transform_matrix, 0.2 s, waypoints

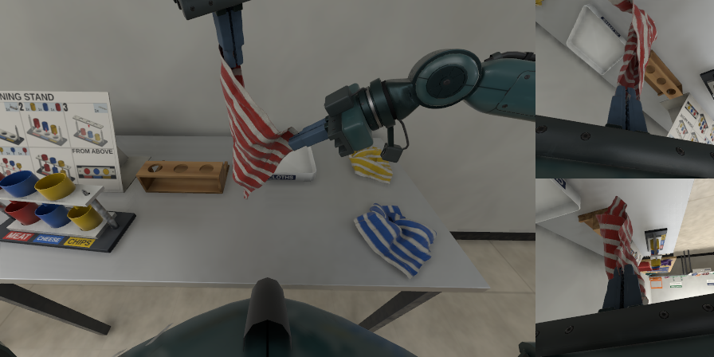R 431 -54 274, 25 76 -60, -97 21 -15, 2. L 462 52 406, 41 1 -91, -47 86 -20, 2. Base. Head 0 43. Camera 112 0 478, 73 0 -68, 0 -100 0
right matrix: -0.010 -0.967 0.254 0.431 -0.614 0.206 0.762 -0.054 -0.789 -0.148 -0.596 0.274; gripper: 0.002
left matrix: -0.784 -0.466 0.412 0.462 -0.505 0.863 0.014 0.052 -0.362 -0.197 -0.911 0.406; gripper: 0.002
base: 0.000 0.000 0.000
head: -0.001 0.750

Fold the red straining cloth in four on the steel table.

right matrix: -0.014 -0.970 0.244 0.432 -0.693 0.185 0.697 -0.059 -0.721 -0.160 -0.674 0.275; gripper: 0.000
left matrix: -0.716 -0.582 0.385 0.460 -0.622 0.783 0.027 0.057 -0.317 -0.220 -0.923 0.394; gripper: 0.000
